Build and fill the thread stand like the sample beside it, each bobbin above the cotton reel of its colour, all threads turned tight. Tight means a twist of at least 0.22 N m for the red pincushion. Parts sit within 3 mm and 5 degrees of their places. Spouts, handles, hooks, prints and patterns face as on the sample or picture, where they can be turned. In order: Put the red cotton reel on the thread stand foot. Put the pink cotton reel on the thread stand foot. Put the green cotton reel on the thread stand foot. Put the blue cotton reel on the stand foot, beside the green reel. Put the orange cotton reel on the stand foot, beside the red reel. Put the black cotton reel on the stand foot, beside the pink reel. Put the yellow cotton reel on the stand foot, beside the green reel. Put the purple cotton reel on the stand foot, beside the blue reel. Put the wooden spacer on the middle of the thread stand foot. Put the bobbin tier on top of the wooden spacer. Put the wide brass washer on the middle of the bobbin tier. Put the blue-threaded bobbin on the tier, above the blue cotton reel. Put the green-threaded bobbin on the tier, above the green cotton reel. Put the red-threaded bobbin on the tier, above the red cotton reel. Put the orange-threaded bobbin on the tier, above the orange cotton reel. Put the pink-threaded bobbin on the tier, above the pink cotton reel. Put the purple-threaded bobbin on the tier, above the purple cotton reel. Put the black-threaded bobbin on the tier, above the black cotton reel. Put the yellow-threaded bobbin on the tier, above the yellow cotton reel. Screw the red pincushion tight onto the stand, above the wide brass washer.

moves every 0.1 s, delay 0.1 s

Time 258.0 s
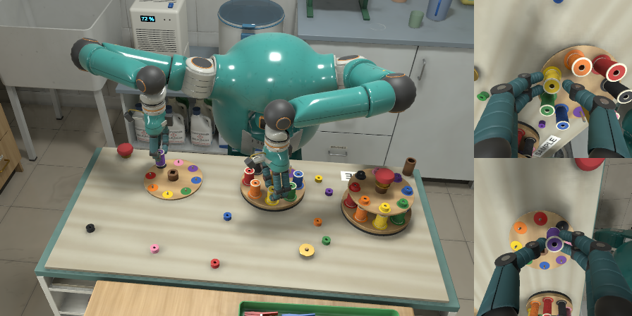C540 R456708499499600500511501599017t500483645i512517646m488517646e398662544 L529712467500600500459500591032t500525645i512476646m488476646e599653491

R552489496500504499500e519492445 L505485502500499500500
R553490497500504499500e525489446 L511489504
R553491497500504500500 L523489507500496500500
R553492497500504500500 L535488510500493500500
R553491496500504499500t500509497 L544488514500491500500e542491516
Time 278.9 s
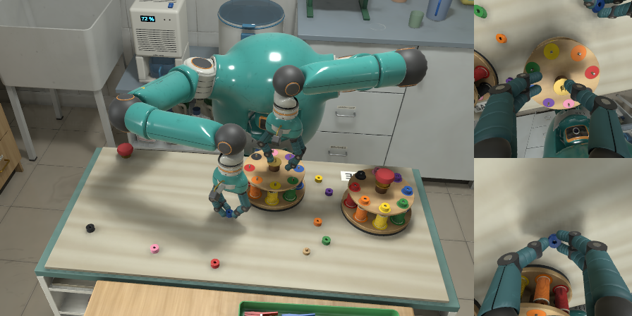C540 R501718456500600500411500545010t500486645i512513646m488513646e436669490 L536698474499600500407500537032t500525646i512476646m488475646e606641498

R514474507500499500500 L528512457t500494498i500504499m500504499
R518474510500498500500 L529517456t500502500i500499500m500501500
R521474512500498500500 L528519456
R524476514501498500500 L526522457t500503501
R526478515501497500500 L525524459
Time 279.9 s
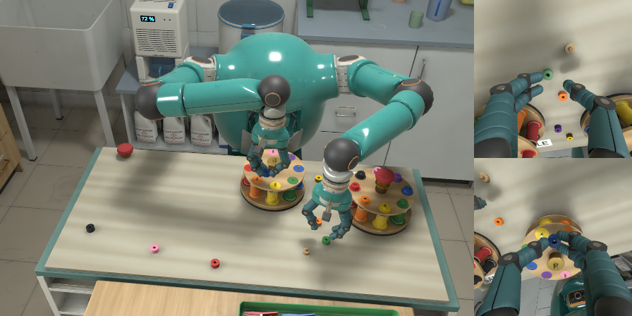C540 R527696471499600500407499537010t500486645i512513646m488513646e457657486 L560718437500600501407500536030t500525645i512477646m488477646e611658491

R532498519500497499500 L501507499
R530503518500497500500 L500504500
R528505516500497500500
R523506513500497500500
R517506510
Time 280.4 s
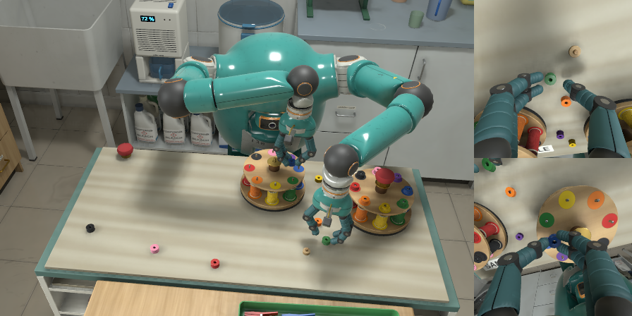C540 R543698480500600500405500531010t500486645i512513646m488513646e470655485 L560720437500600500407500536030t500525645i512477646m488477646e611659490

R512504507500499499500
R507503504
R503505502
R501507500
R500506500
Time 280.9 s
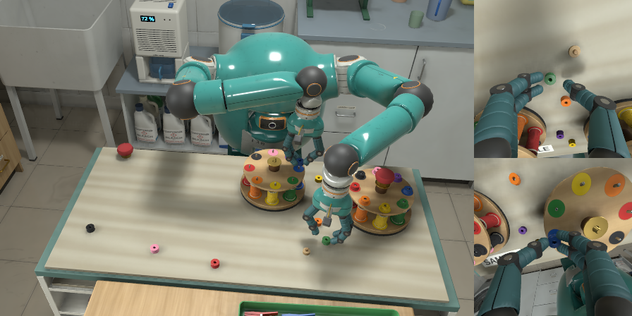C540 R547700483500600500405500530010t500486645i512513646m488513646e473656484 L560720437500600500407500536030t500525645i512477646m488477646e611659490

R500504500
hold
R500501500
hold
hold
R500500502 L500504501
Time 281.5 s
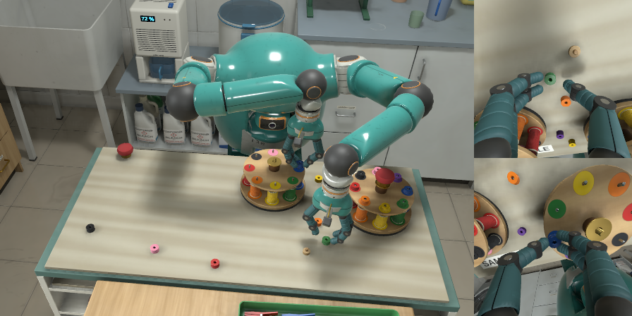C540 R547702483500600500405500530010t500486645i512513646m488513646e473657484 L560720437500600500407500536030t500525645i512477646m488477646e611659491

R500500505 L500508501m500499500
R500501504 L500509500t500496499i500502500m500502500
R500503501 L500508500t500497500
R500505499 L500506500t500495500i500504500m500504500
R500505499 L500503500t500496500i500508500m500508500
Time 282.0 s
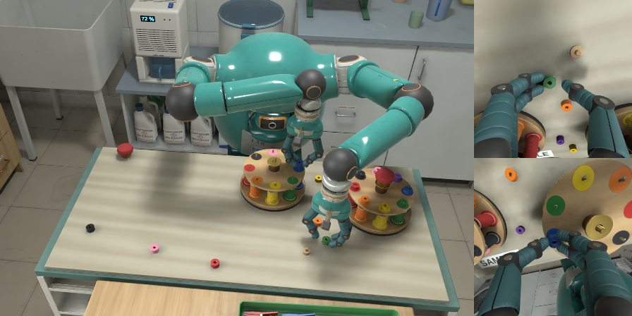C540 R547703484500600500405500530010t500486645i512513646m488513646e473657484 L560724437500600500407500536025t500521645i512479646m488479646e612661490

R500505499 L500501500t500496500i500504500m500504500
R500504498 L500501500t500496500i500504500m500504500
R500503498 Lt500496500i500504500m500504500
R500503499 Lt500496500
Lt500497499i500502499
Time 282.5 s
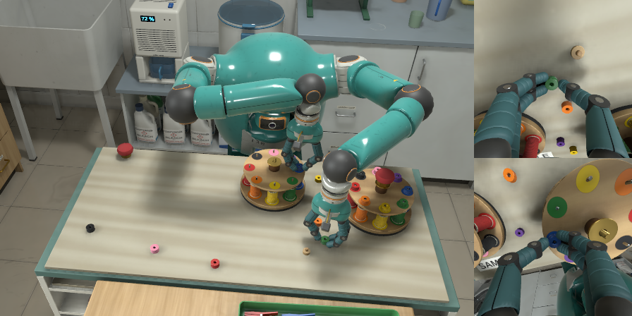C540 R547705483500600500405500530010t500486645i512513646m488513646e473659483 L560724437500600500407500536013t500516645i512486646m488485646e612661490

Lt500491497i500506498m500506498
Lt500487494i500509496m500509496
hold
Rt500505498i500494498m500496499 Lt500489496i500509497m500509497
R500499500t500502499i500498499m500499499 Lt500490496
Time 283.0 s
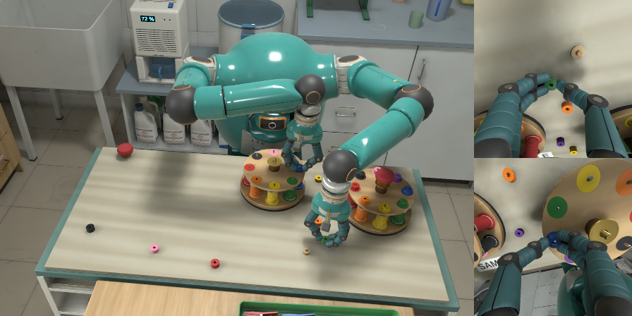C540 R547705483500600500405500530010t500486645i512513646m488513646e473659483 L560724437500600500407500536009t500513644i512487646m488486646e612661490

Rt500499500i500501500m500501500 Lm500510496
Rt500498500i500502500m500502500
Rt500497500i500503500m500503500 Li500508497
R500499500t500496500i500504500m500504500 Lt500491496i500507497m500508497
R500497500t500494500i500507500m500507500
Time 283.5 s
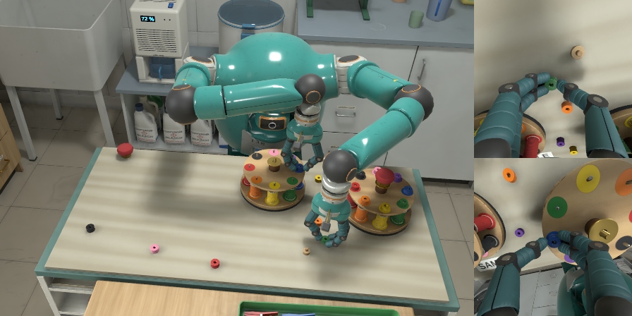C540 R547705483500600500405500530017t500482645i512516647m488516646e473659483 L560724437500600500407500536009t500513644i512487646m488487646e612661490

R500493500
R500490499 Li500507498
R498490497
R495491494t500498500i500502500m500502500
R489490487500500501500
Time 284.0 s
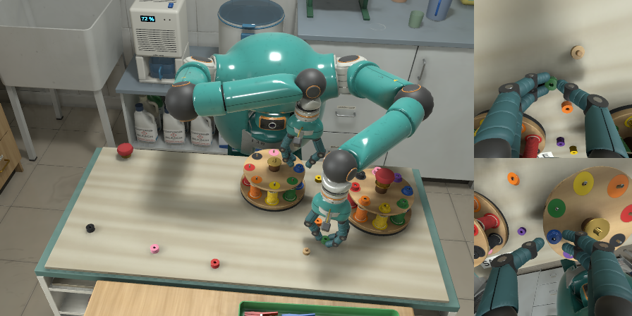C540 R546700482500600500405500530028t500477645i512522647m488522646e472657484 L560724437500600500407500536009t500514645i512487646m488487646e612661490

R482490479
R475495470
R470501464
R468507462 L499498501
R468512462e479508501 L498494504t500492497
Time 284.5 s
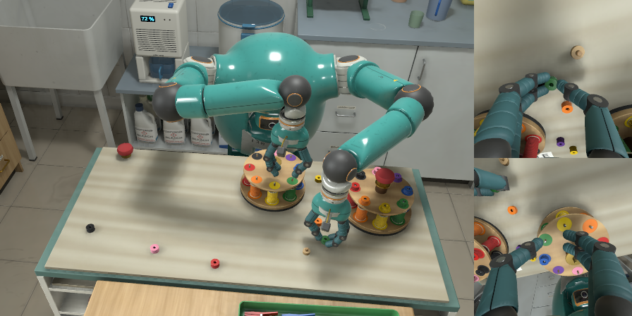C540 R532699465500600500405500530030t500476645i512523647m488523646e462659484 L560724437500600500407500536009t500514645i512487646m488487646e612661490

R469514463500501500500 L495490509
R469514463 L492487514
R469515463 L489483520
R468516462 L487480524
R469516462 L485479527i500506498m500507498
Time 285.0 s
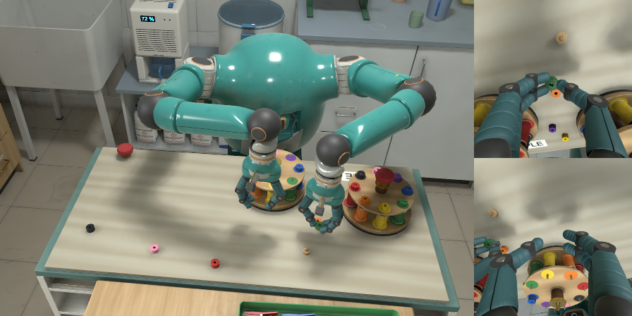C540 R515707444500600500405500531030t500476645i512523647m488523646e454665484 L555716446500600500407500536009t500514645i512488646m488487646e613656492

R469516463 L484479529
R469516463 L483479530501501500500e498483507
R470515464500501501500 L483480530t500492497e496483507
R473513467 L483481530e496485507
R477513473 L485484528e496487506
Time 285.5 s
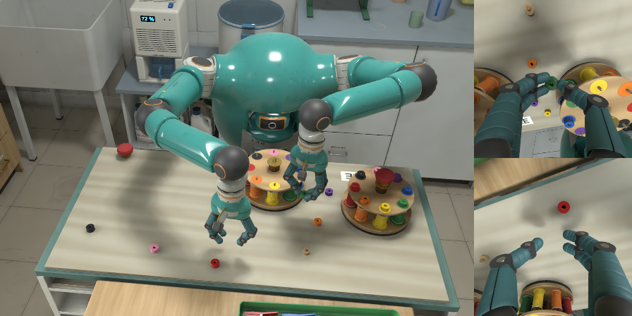C540 R499715424500600501405499532030t500476645i512523647m488523646e455670483 L546705462500600500407500537010t500514645i512487646m488486646e612647496

R484508481 L487486524t500493498i500505498
R491505488 L490490519
R495506494 L493493513m500506498
R499506498 L495496507t500493497
R500504500 L498502504t500494497i500504498m500505498
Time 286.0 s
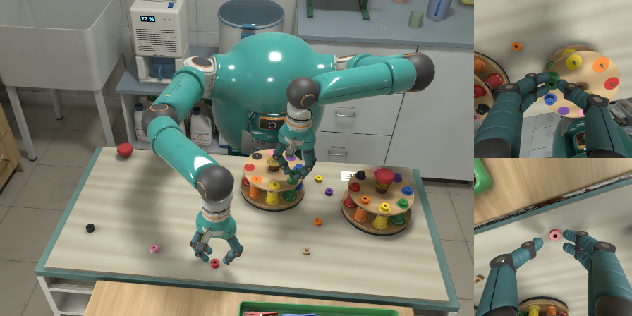C540 R493719418500600500405500532030t500476645i512523647m488523646e457672482 L541700471500600500407500537010t500514645i512488646m488487646e610643498

L500506501t500494498
L500506500
L500505499t500493498m500506498
Lt500493497
L500501500
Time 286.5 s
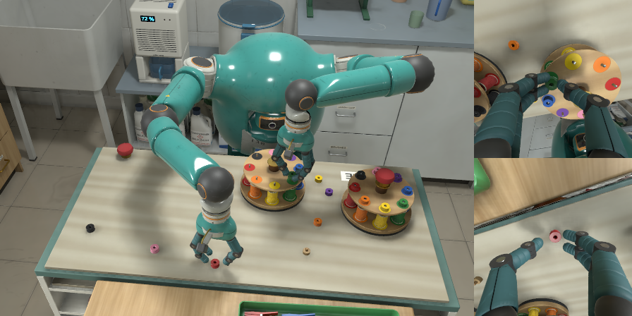C540 R493719418500600500405500532030t500476645i512523647m488523646e457672482 L540702471500600500407500537010t500514645i512487646m488487646e610644497

hold
hold
R501504500 L501500501
R501508499 L503501502
R501510499t500503499i500497499m500497499 L502502502
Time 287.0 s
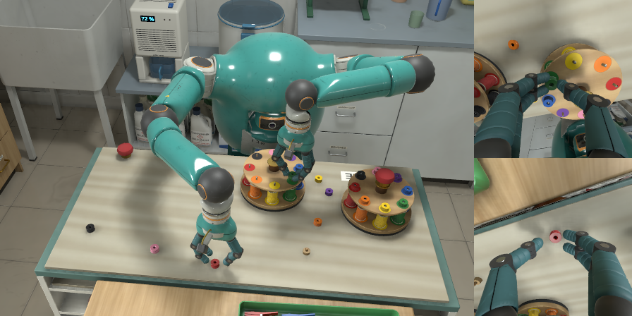C540 R494721418500600500405499532030t500476645i512523647m488523646e457673482 L541702472500600500407500537010t500514645i512487646m488486646e611644497

R500508500t500502500i500497500m500497500 L501503501
R500505501t500504500i500495500m500496500 L500504500
R500502500t500507501i500492501m500493501 L500505499
R500502500t500504500i500495500m500496500 L500505499
R500502500t500504500i500495500m500495500 L499504499
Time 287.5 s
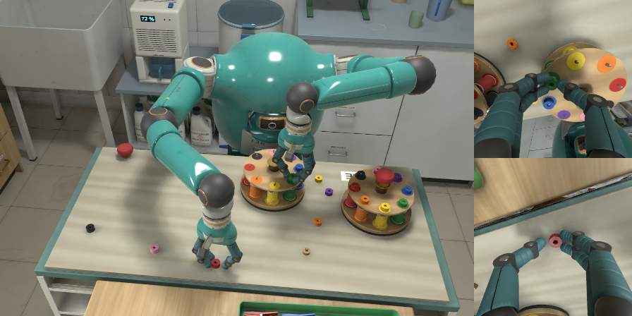C540 R494723418500600500405500532018t500482645i512517647m488517647e456674482 L541705472500600500407500537010t500514645i512487646m488486646e611645497

Ri500497499m500498499 L499503500
Rt500510497i500491497m500492498 L500503500
Rt500518492i500484494m500486495 Lt500493497i500505498m500507497
Rt500518491m500486494
Rt500514493i500490496m500489495
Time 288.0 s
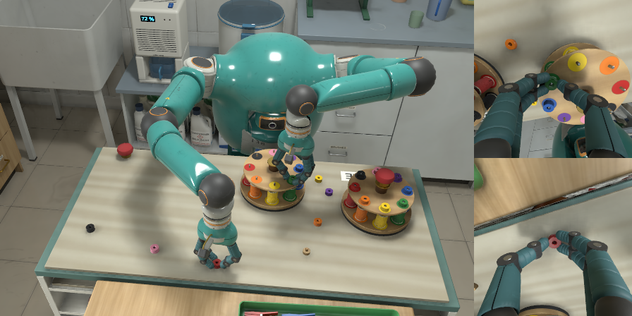C540 R494724418500600500405500532008t500487644i512512645m488513646e456674482 L541706472500600500407500537010t500514645i512487646m488487646e611645497

Rt500510496i500493498m500492497 Lt500492497i500506498
R500500501t500511496i500492497m500491497 Lt500494498i500504499m500505498
R501497504t500512495 Lt500498499i500501499m500502499
R503493509t500512495 L499499500t500501500i500499500m500499500
R506486520t500510495i500493497 Lt500502500i500498500m500498500
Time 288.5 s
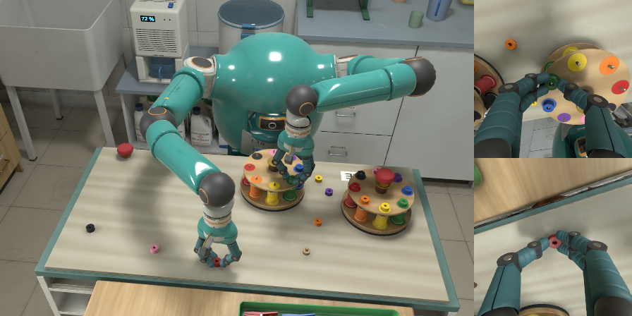C540 R494722420499600500405499532009t500486644i512512646m488513646e455674482 L541706471500600500407500537012t500515645i512486646m488486646e611645496

R510482532t500510496 L500499500t500503500i500497500m500497500
R513480542 L500499500t500504500i500496500m500496500
R514481548500500499500 L500498500t500506500i500493500m500494500
R515482550 L500494500
R516482550 L501490500t500504500m500496500
